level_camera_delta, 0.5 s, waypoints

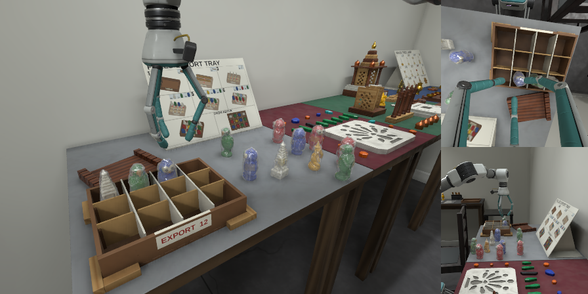R -103 179 448, -2 100 0, -99 -2 -17, 50, tips 0 -31 199, 27 16 200, -27 15 199. Base. Camera 320, 0 41 91, 100 1 0

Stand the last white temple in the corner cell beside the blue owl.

R625466535499613499501t500500500i500500500m500500500 B500500500
